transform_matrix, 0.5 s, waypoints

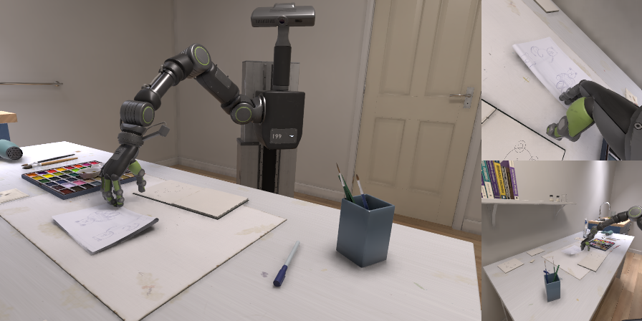R 422 -513 28, -12 22 -97, 67 -70 -24, 57, tips 16 13 113, 24 84 113, 6 87 114, -11 88 111, -28 87 96. Camera 1197 -370 317, -95 18 -25, 18 98 2
matrix: 0.732 0.671 -0.119 0.422 0.678 -0.702 0.217 -0.513 0.062 -0.240 -0.969 0.028; gripper: 0.057; thumb: 0.016 0.013 0.113; index: 0.024 0.084 0.113; middle: 0.006 0.087 0.114; ring: -0.011 0.088 0.111; little: -0.028 0.087 0.096

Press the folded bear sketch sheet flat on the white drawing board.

matrix: 0.732 0.671 -0.117 0.423 0.678 -0.700 0.225 -0.515 0.069 -0.244 -0.967 0.052; index: 0.025 0.087 0.113; middle: 0.006 0.088 0.114; little: -0.028 0.088 0.096
